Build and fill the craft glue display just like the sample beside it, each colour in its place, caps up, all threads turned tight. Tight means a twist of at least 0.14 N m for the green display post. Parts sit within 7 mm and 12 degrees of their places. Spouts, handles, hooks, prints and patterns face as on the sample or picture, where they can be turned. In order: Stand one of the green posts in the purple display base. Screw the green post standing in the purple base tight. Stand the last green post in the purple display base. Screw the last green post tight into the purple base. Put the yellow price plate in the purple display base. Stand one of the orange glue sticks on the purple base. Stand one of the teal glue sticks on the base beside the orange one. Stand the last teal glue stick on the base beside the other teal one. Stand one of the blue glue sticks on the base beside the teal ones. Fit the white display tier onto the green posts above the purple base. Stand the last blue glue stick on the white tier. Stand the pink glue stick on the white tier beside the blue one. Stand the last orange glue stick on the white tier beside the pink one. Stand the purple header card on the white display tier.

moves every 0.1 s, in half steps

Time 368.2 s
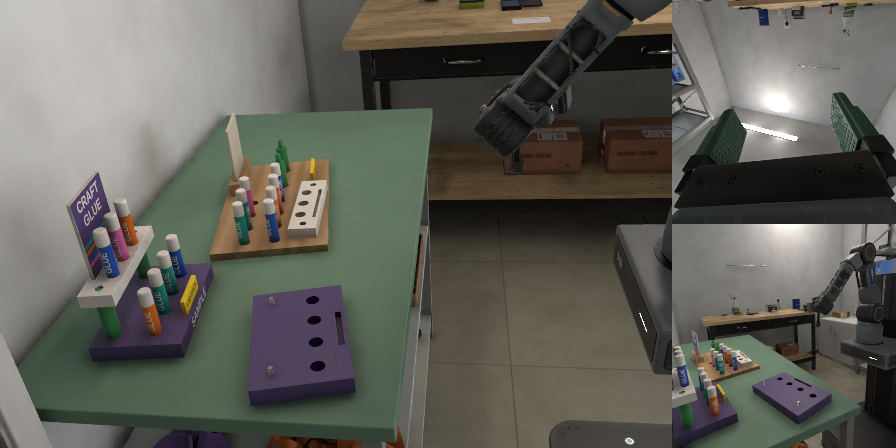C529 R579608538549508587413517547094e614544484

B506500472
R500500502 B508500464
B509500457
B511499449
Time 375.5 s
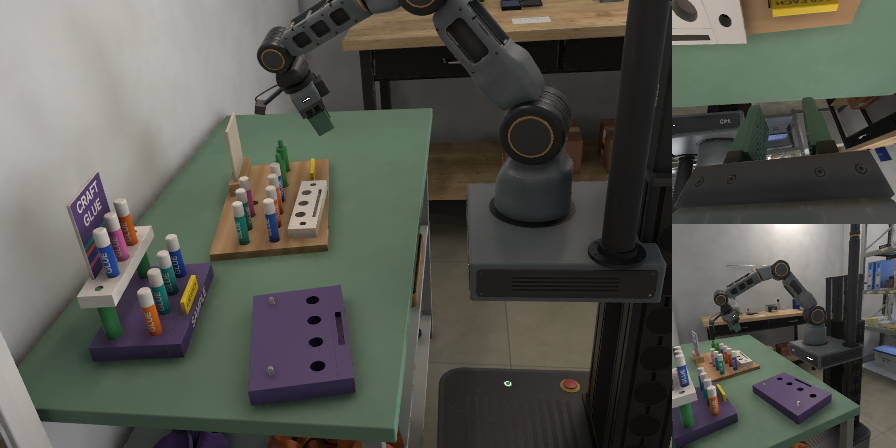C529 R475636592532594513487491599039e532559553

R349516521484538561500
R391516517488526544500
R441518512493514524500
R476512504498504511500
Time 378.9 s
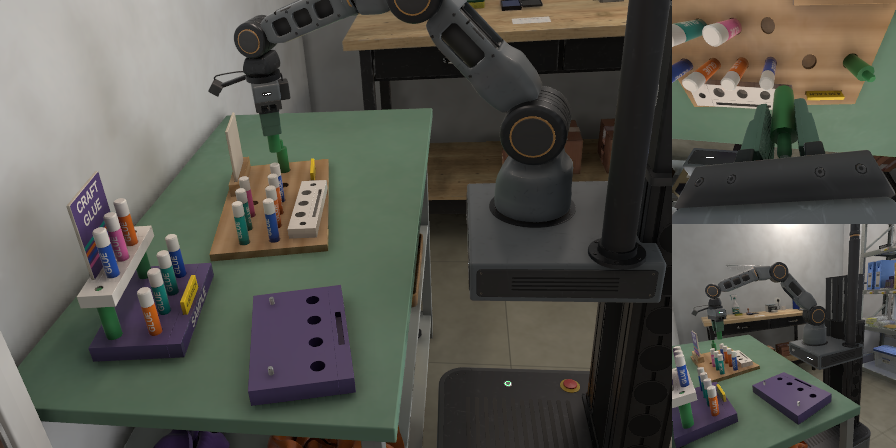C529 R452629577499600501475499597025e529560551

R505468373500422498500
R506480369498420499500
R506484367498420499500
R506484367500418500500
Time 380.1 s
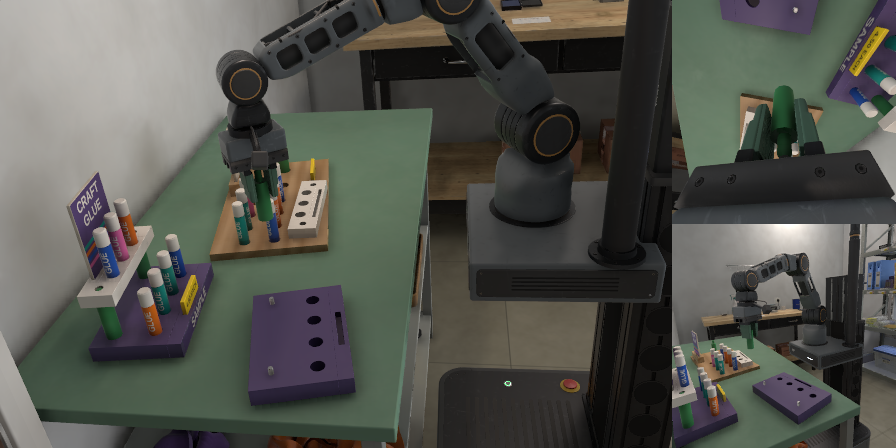C529 R457626492500600500412500453025e535554519

R505534372500422500500
R505538372500422500500
R505538372498422499500
R505540373498422499500
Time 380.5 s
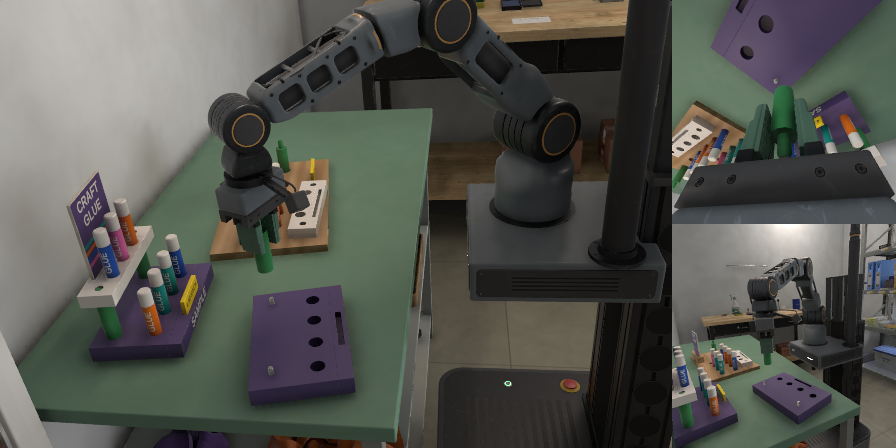C529 R458634465500600500453500412025e530562507

R503540374498422500500
R504540376498424500500
R504542384498430500500
R503542407498444500500
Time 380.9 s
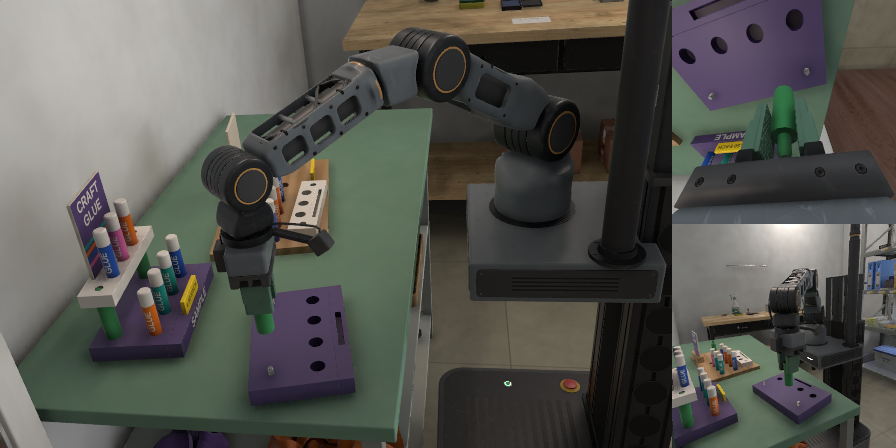C529 R460642439500600500505500400025e526575493

R500540440500462500500
R499532469500480500500
R499522488498492500500
R500512498
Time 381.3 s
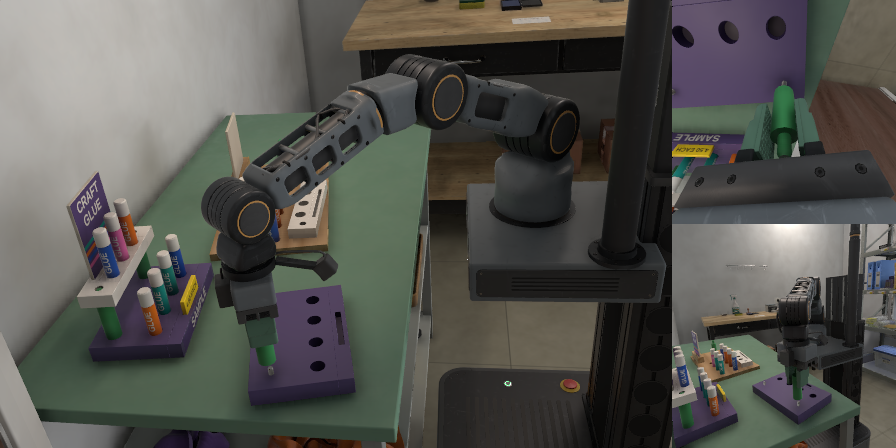C529 R460648433500600500519500402025e524584487

hold
hold
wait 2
R502502500
R506506499
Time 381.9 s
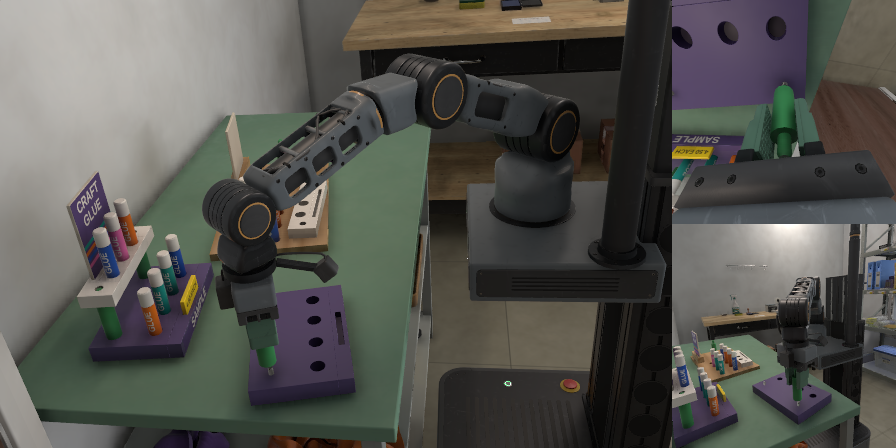C529 R460649433500600499519499402025e524584487

R506510499
R502510501
R500510502
R500510500
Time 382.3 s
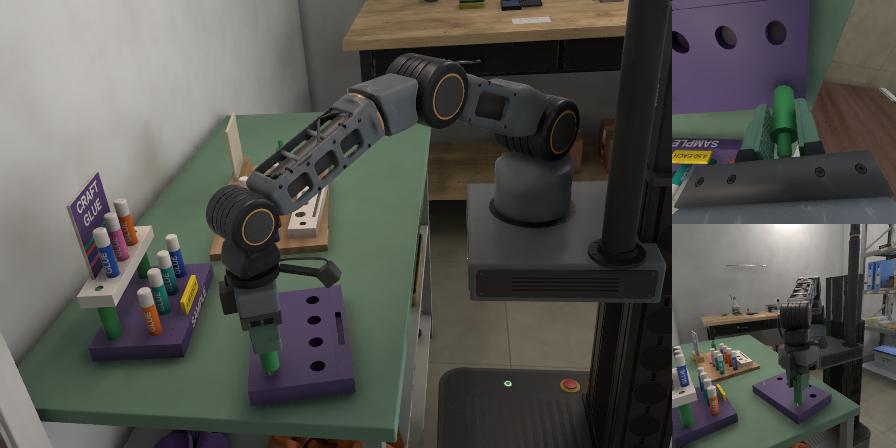C529 R461651433500600499519499402025e524583487

R500510500
R500510500
R500510500
R500510500
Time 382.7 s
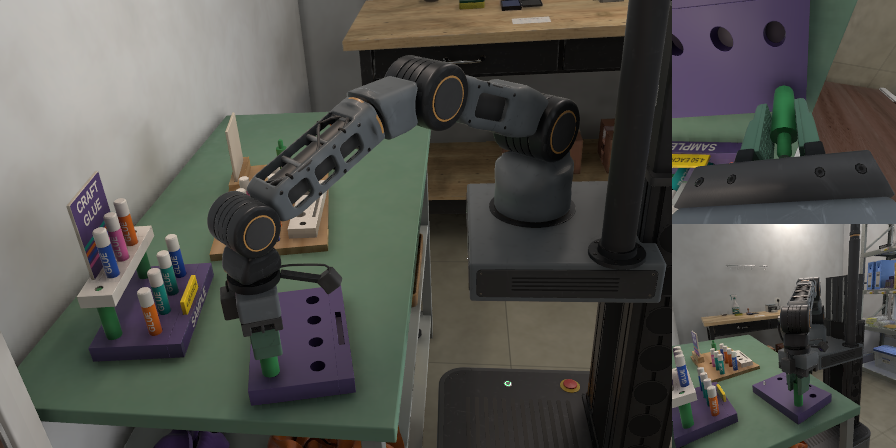C529 R461653433500600499519499402025e524584487

R500508502
hold
hold
R500508502500534500500
R500508500500570500500
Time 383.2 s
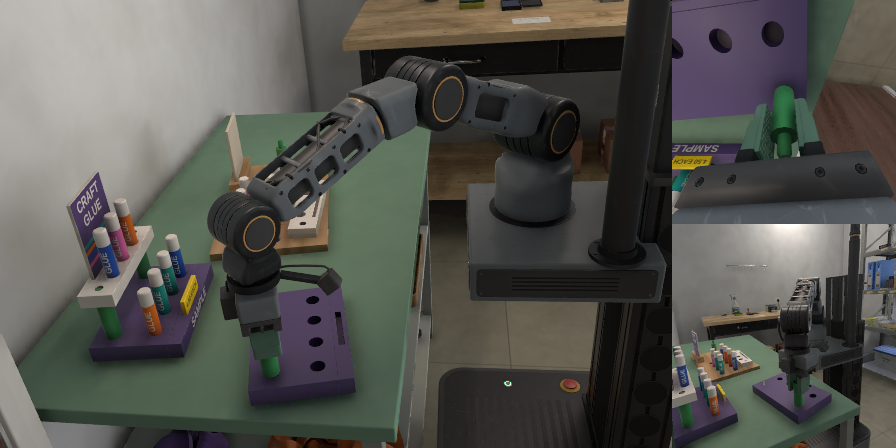C529 R461653433500600499510499400025e524584487

R500508502500596500500
R500508502500610500500
R500508502500618500500
R500508502500620500500
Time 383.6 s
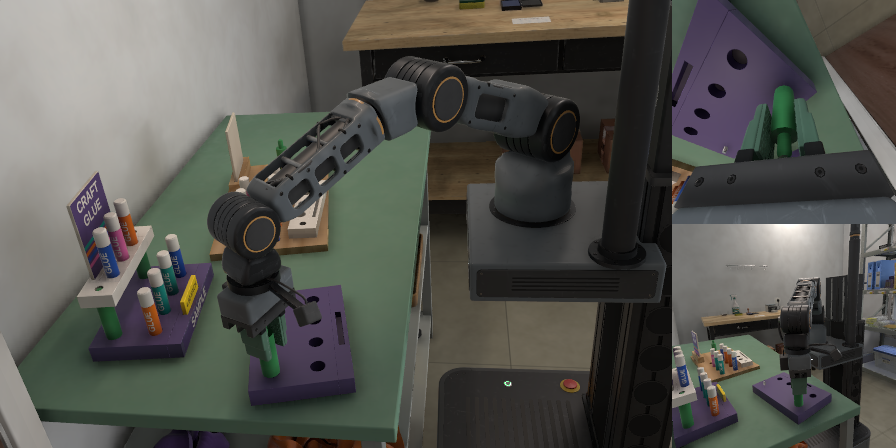C529 R461653433500600499438499422025e524584487

R500508502500620498500
R503508503500620498500
R503508503500620500500
R503508503500620498500
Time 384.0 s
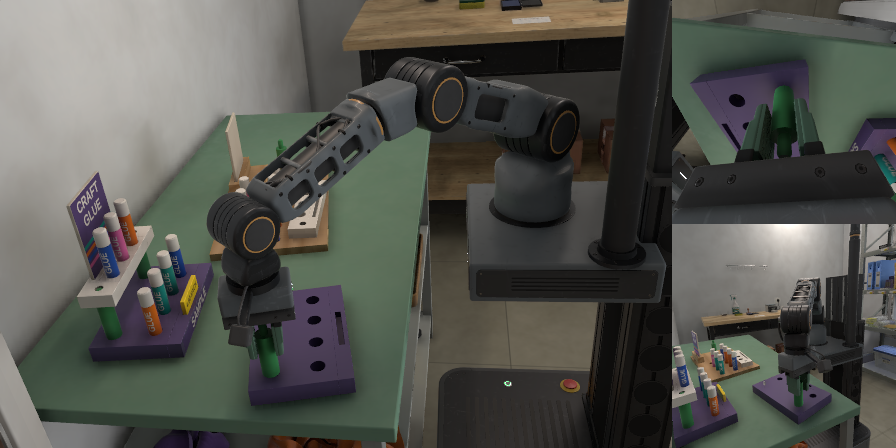C529 R460653432500600499400500498025e524585487

R503510503500618498500
R503510503500618498500
R505510503498620499500
R505510503500620498500
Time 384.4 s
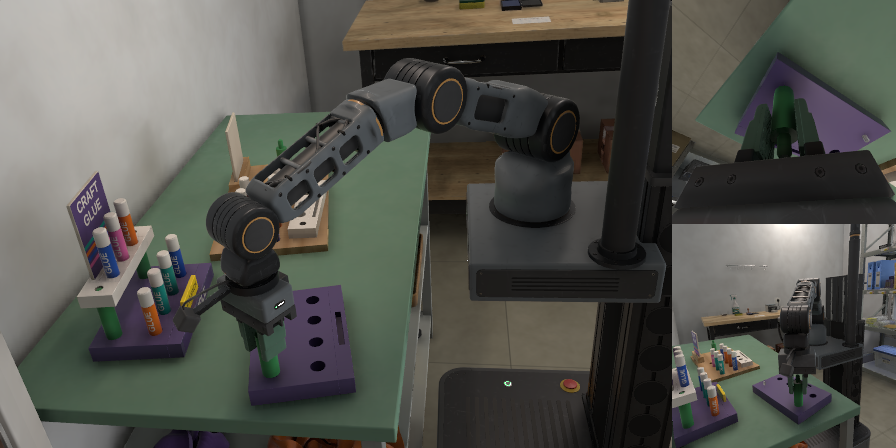C529 R460654433500600499434500575025e524585487

R505510503500620498500
R505510503498620499500
R505510503498618499500
R504510501498618499500
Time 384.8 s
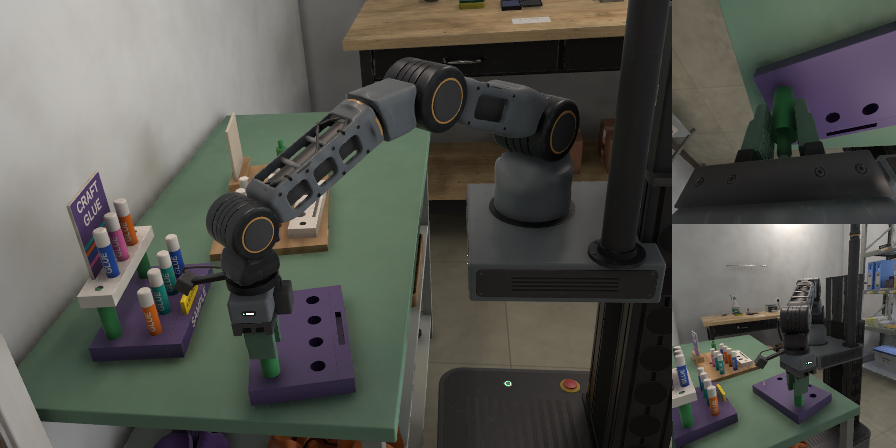C529 R460654433500600500516500599025e524585487

R504510501498620499500
R504510501498620499500
R504510501498620500500
R504510499498618500500
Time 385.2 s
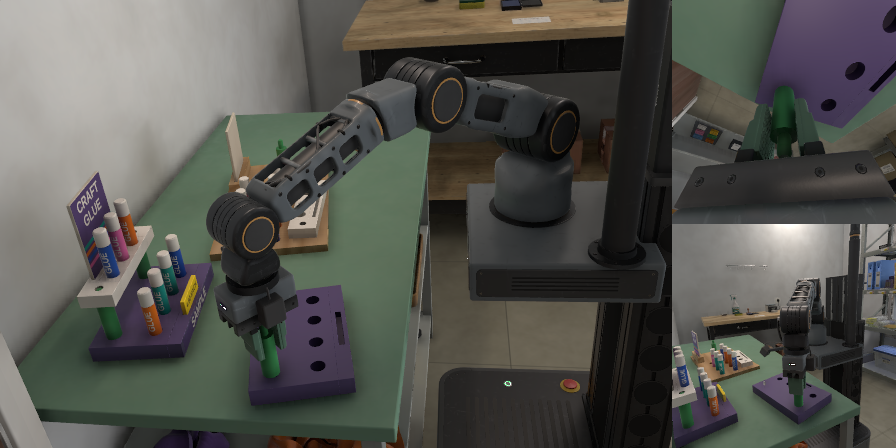C529 R460654433500600500586500551025e524585487

R504510499498618500500
R504510499498616500500
R504510499498604500500
R502510500498588500500
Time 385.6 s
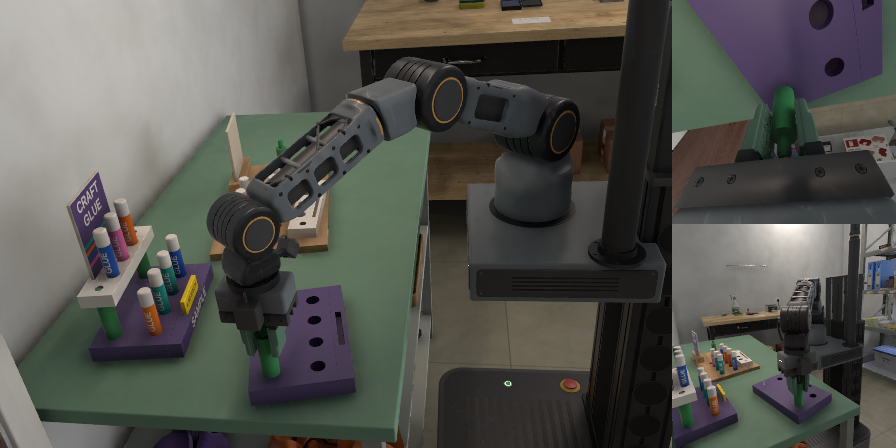C529 R461654433500600500596500472025e524585487

R502510500498552500500
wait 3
R500500500500500500500
hold
hold
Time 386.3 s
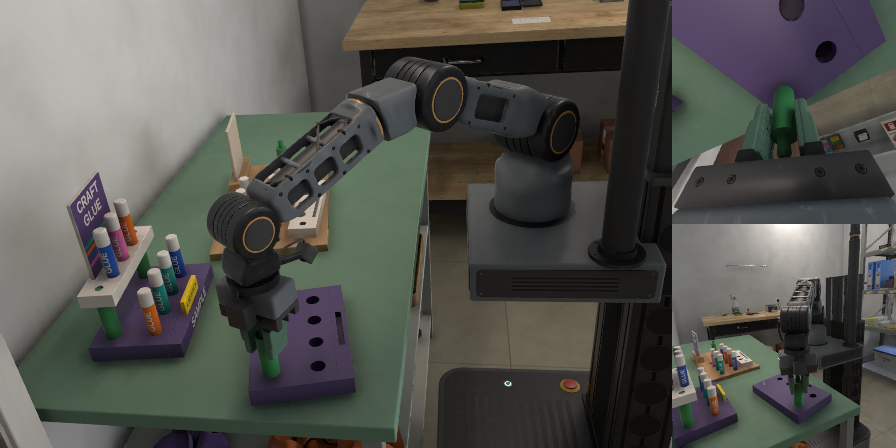C529 R461654433500600500587500451025e524584487

hold
R500500500500500500510
R500500500500500500509
hold
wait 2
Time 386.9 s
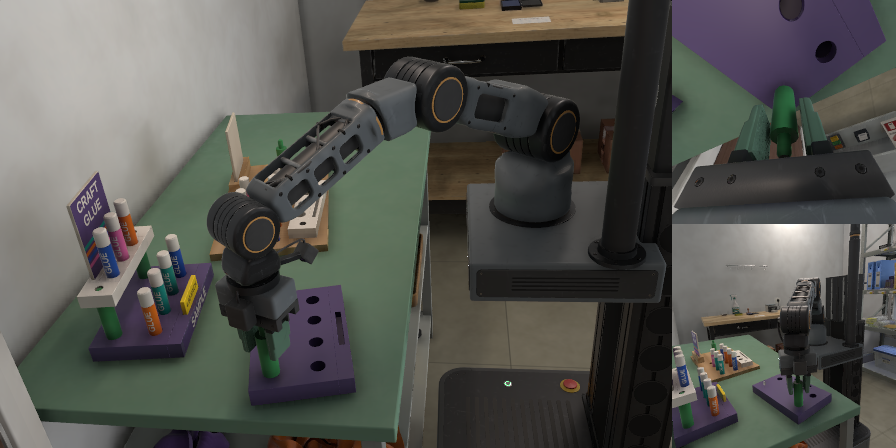C529 R461654433500600500587500451034e524584487

hold
R500502500500488500500
R502506500498460500500
R502508500498428500500
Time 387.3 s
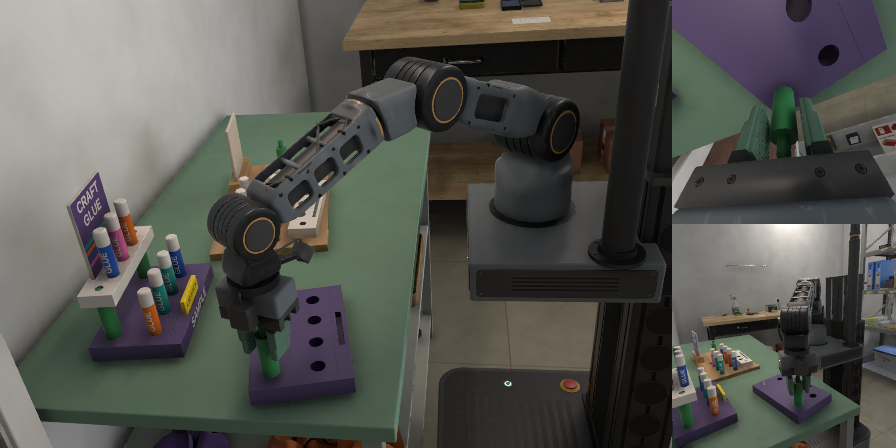C529 R461654433500600499593500463034e524584487

R500504500500404500500
R500502500500394502500
R500500500500390502500
R500498500500388500500
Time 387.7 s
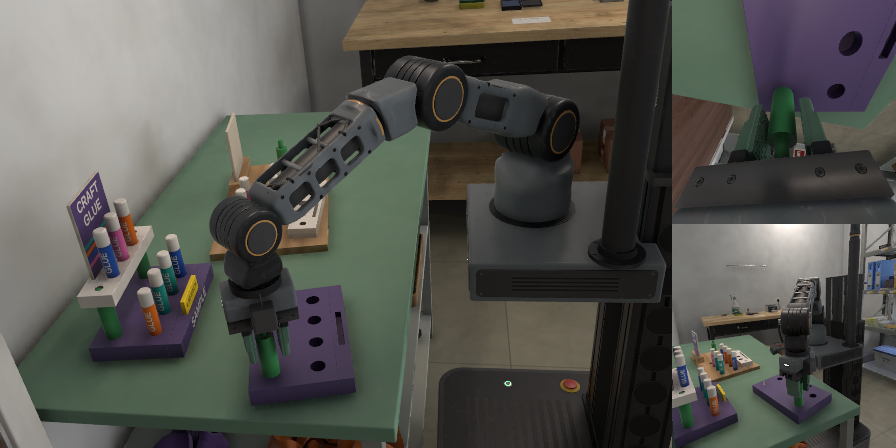C529 R461655433499600499593501536034e524584487

R500500500500386500500
R500500500500388500500
R500500500500388500500
R500500500500388500500
